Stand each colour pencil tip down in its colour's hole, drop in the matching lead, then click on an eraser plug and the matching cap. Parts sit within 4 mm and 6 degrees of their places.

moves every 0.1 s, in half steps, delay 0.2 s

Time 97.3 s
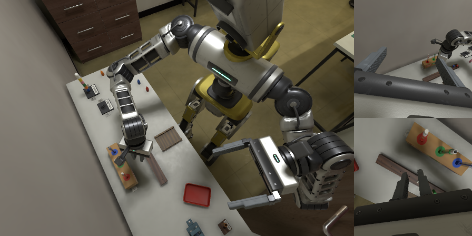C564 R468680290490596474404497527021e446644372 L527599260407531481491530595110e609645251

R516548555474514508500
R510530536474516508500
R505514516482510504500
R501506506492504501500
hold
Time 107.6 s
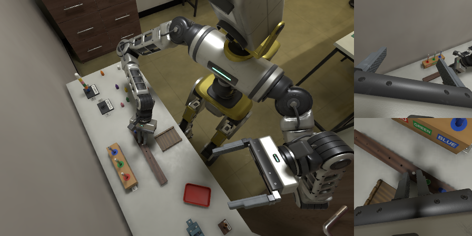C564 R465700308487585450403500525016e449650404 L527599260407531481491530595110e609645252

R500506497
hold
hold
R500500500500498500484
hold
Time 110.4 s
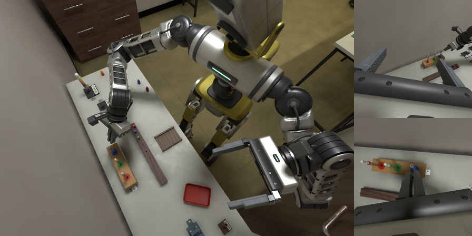C564 R438670302467585460423500563005e442641393 L527599260407531481491530595110e609645252

R481504475
R486504482
R493508490500500500500
R497512498
R500516500
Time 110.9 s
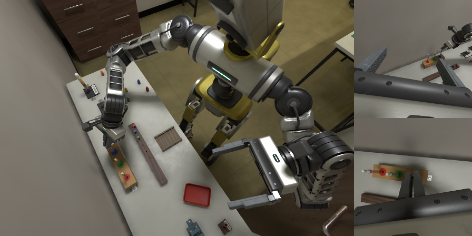C564 R434671297467585460423500563005e443641388 L527599259407531481491530595110e609645252

R502518501501500498500
R500522503504500498500
R500522503
hold
hold
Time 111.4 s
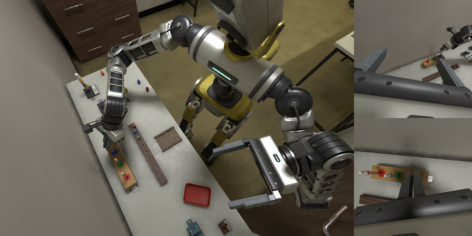C564 R434674296467585460423500563005e443642388 L527599260407531481491530595110e609645252

R502508501
R502502501501500498514
R500500500
hold
hold
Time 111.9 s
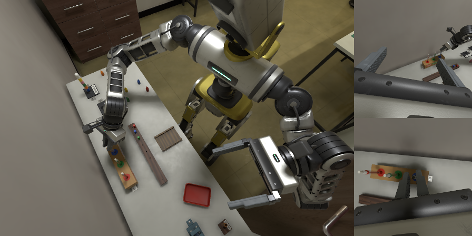C564 R434674297467586460423500563019e443642389 L527599260407531481491530595110e609645252

R500498500503498500500
R505490504514484495500
R507484508527470488500
R505488506542456482500
R503496502551446479500
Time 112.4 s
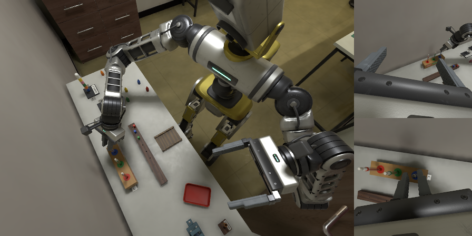C564 R435672297475591466416497554019e442639386 L527599260407531481491530595110e609645252

R502502501553444477500
R500504500546450480481
R500502500528470486500
R500502500511488496500
hold
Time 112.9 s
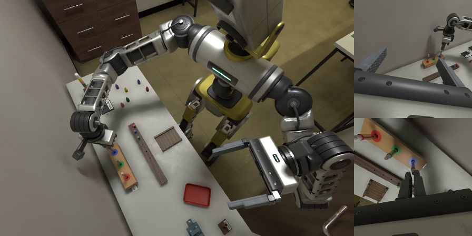C564 R435672298501600501401501512000e443631368 L527599259407531481491530595110e609645252

hold
R499508502
R499516502
R499520502
R499526504
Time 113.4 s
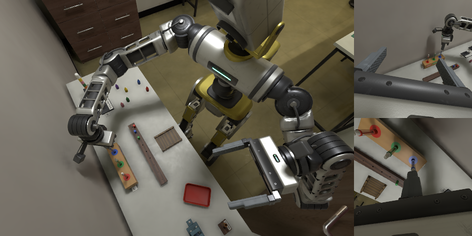C564 R435673298500600500401500511000e443631368 L527599260407531481491530595110e609645252

R498532506504500498500
R498538506
R501540506
R500542507
R500544507
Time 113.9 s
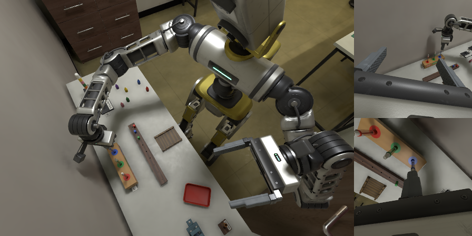C564 R435673298500600500401500511000e443631368 L528599260407531481491530595110e609645252

hold
R500544507505502496500
hold
R500540507
R501526506504500498500
R504508505503500500500
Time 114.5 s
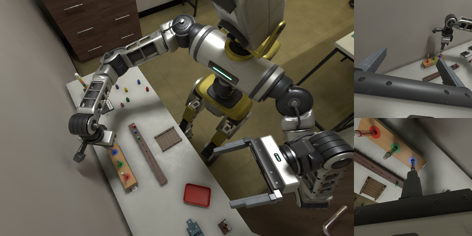C564 R435673298500600500401500512000e443632368 L528599260407531481491530595110e609645252

R525488514496506502500
R546474525488512503526
R565488540478520509500e487512573
R574520552471526511500
R569550555469528511500
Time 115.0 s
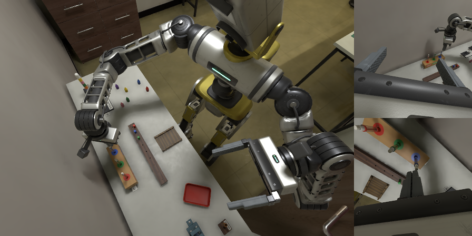C564 R441670302497600494402498518026e441633378 L527599259407531481491530595110e609645251

R559564555469528511500
R554572554470528510500
R551568549470528510500
R538550536469528511500
R523530523470526510500
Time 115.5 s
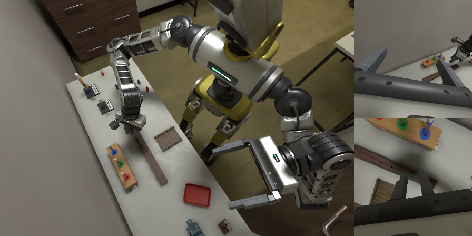C564 R459686318479592467411497546026e444643403 L527599260407531481491530595110e609645251

R510514510481516505500
R503504502493506502500
R498500499
hold
hold
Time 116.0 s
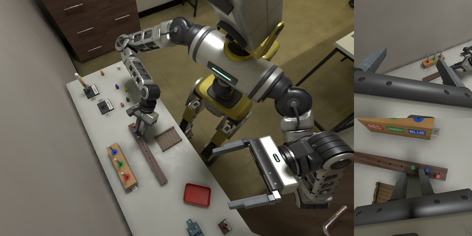C564 R463690321470585457418500557026e447646409 L527599260407531481491530595110e609645251

hold
R496512495
R491522488
R489532484
R486536482
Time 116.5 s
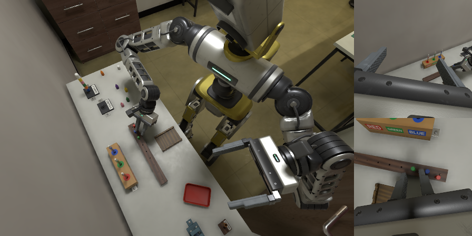C564 R462692319470585457418500557026e447647409 L527599260407531481491530595110e609645251

R488532483
R491524488
R496514495
R500506497
hold
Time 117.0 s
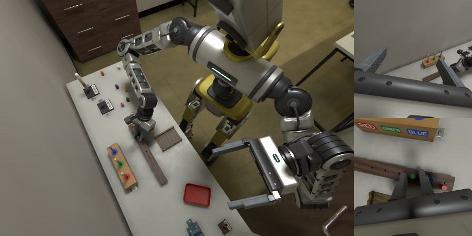C564 R459700316470585457418500557026e449649407 L527599260407531481491530595110e609645251

hold
R500500500500500500474
hold
hold
hold
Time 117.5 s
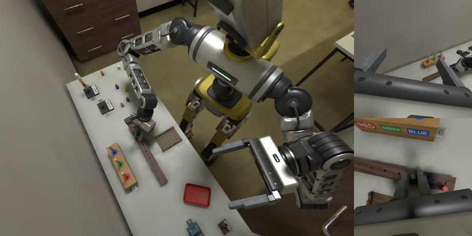C564 R459700316470585457418500557010e449650406 L527599260407531481491530595110e609645251

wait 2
R500486500
R498468499
R496440495500498500500
R494418488
R488410473502498501500
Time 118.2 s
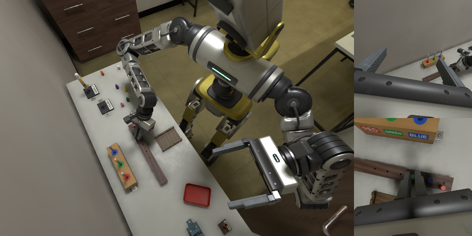C564 R459693315471585457417500556010e447648406 L527599260407531481491530595110e609645252

R480412457e477472447
R472424441500498500500
R466436429
R463454421500498500500
R464470422500498500500
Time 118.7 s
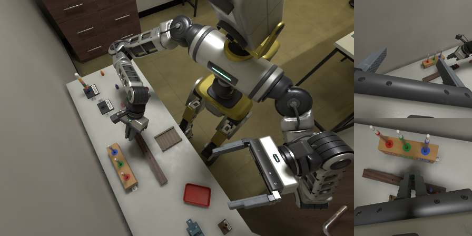C564 R452670300471585457416500555010e443641392 L527599260407531481491530595110e609645252

R472482438
R482490461499498502500
R491498483
R496500495
hold
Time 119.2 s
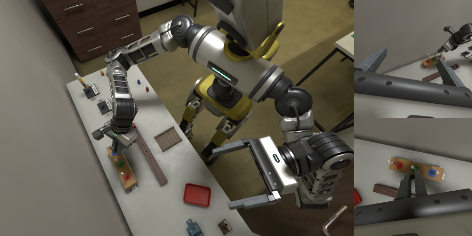C564 R446666289472585456416499554010e443639379 L527599260407531481491530595110e609645252

hold
R493504490497500500500
R487506477495500504500
R487508477496500505500
R491508483498500503500
R495510491
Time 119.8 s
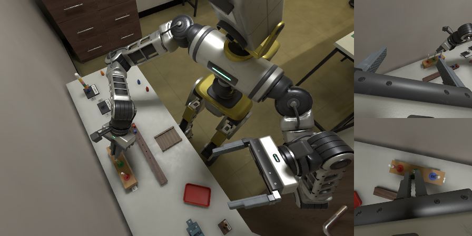C564 R445667286470584454415499553010e443640378 L527599260407531481491530595110e609645252

R498514496
R497522498501500498500
R495528496504500495500
R495534496506500495500
R497536498506500495500
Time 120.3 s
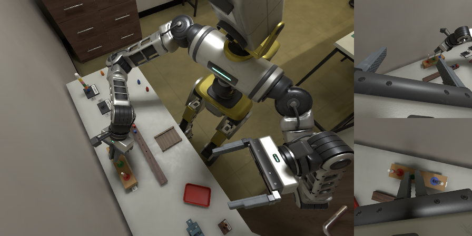C564 R443672283471584455415499553010e444642377 L527599260407531481491530595110e609645252

R499538502506500495500
R498548506510500493500
R500550507
hold
R500538507507500498500
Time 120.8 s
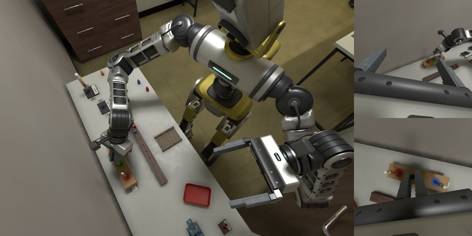C564 R443674283473586456415500553010e445642376 L528599260407531481491530595110e609645252

R501524506504500498500
R500510503503500500500
R499496502501500498500
R500488500500500500500
R500484500
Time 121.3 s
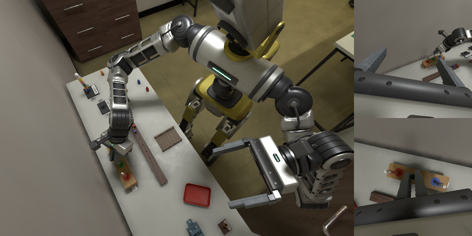C564 R443674283472585456415500553010e444642377 L527599260407531481491530595110e609645252

hold
R500496500
hold
hold
hold
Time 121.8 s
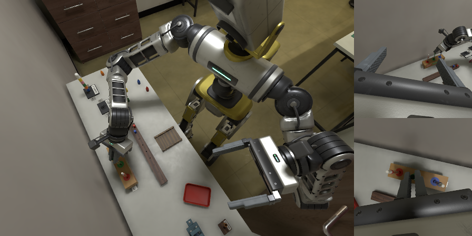C564 R443672283472585456415500553010e444641376 L527599260407531481491530595110e609645252

R500506500
R500514500
R500514500
R500510500
hold
R500504500501500498516
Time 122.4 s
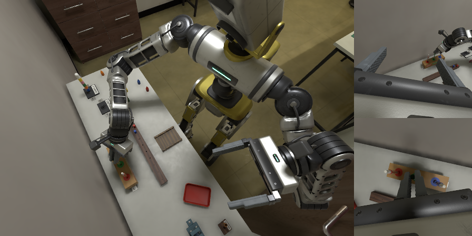C564 R443674283472585456415500553010e444642377 L527599260407531481491530595110e609645252

hold
hold
R500500500
hold
hold
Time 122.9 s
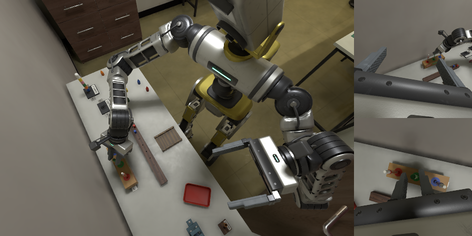C564 R443674283473586456415500553026e444642376 L527599260407531481491530595110e609645252

hold
R508488509499500502495
R520478523
R543482543500498500500
R561498562501496498500
R553522581500494500500
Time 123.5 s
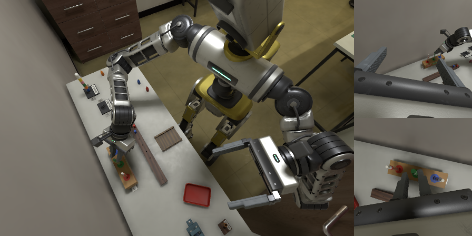C564 R449671290473585455415500552021e444642380 L527599259407531481491530595110e609645252

R531540594500494500500
R516552601500494500500
R509554600500492500500
R506554598500492500500
R505550592501494498500
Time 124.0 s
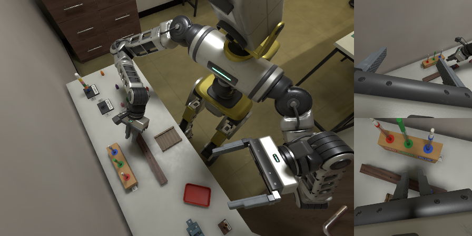C564 R456683315475585453412500547021e444642405 L527599260407531481491530595110e609645252

R504538571501494498500
R502526547500494500500
R501514521
hold
R500500500
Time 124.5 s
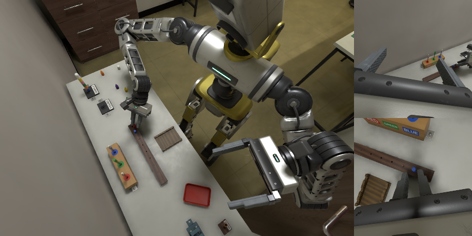C564 R457690329477585452410500543021e448635423 L527599260407531481491530595110e609645252

hold
R498502499
R495510494
R493522490
R492532484
R490536480e499518479
R491530483
